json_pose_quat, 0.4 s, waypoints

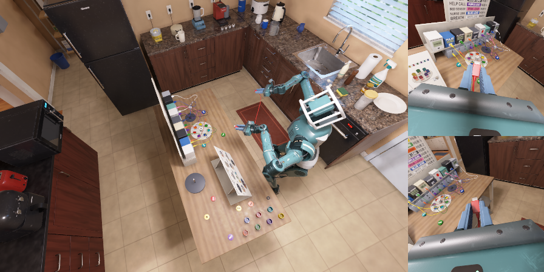R 516 -221 353, 90 0 -43, 0 -100 0, 17. L 516 221 356, 90 0 -43, 1 -100 1, 17. Base. Camera 287 1004 1508, 31 -44 -84, -87 -48 -8
{"right": {"position": [0.516, -0.221, 0.353], "rotation": [0.001, 0.846, 0.001, 0.533], "gripper": 0.017}, "left": {"position": [0.516, 0.221, 0.356], "rotation": [0.003, 0.844, 0.005, 0.536], "gripper": 0.017}, "base": [0.000, 0.000, 0.000]}

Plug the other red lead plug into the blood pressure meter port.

{"right": {"gripper": 0.000}, "left": {"position": [0.517, 0.221, 0.356], "gripper": 0.000}, "base": [0.011, -0.019, 0.059]}
